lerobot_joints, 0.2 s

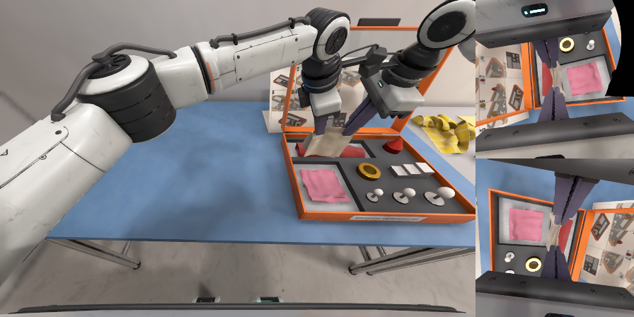R joints 99 59 -82 99 88 -94 -49, 519 -321 185, 24 0 -97, 97 -1 24, 2. L joints 98 -17 -84 51 91 -71 -26, 522 -241 186, 21 -41 -89, -97 2 -24, 3. Torso joints 345. Base. Head 0 48. Camera 149 0 472, 67 0 -74, 0 -100 0
{"right_j1.pos": 98.5, "right_j2.pos": 58.7, "right_j3.pos": -81.8, "right_j4.pos": 98.7, "right_j5.pos": 87.5, "right_j6.pos": -94.0, "right_j7.pos": -49.4, "right_grip.pos": 2, "left_j1.pos": 98.1, "left_j2.pos": -16.8, "left_j3.pos": -83.6, "left_j4.pos": 50.5, "left_j5.pos": 90.9, "left_j6.pos": -70.8, "left_j7.pos": -25.8, "left_grip.pos": 2, "t1.pos": 344.5, "forward.pos": 0.0, "left.pos": 0.0, "turn_left.pos": 0.0, "pan.pos": -0.1, "tilt.pos": 47.9}

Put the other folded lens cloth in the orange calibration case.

{"right_j1.pos": 98.5, "right_j2.pos": 58.6, "right_j3.pos": -81.9, "right_j4.pos": 98.8, "right_j5.pos": 87.4, "right_j6.pos": -94.1, "right_j7.pos": -49.3, "right_grip.pos": 1, "left_j1.pos": 98.1, "left_j2.pos": -16.5, "left_j3.pos": -83.7, "left_j4.pos": 50.8, "left_j5.pos": 90.9, "left_j6.pos": -70.8, "left_j7.pos": -25.7, "left_grip.pos": 2, "t1.pos": 344.5, "forward.pos": 0.0, "left.pos": 0.0, "turn_left.pos": 0.0, "pan.pos": -0.1, "tilt.pos": 47.9}
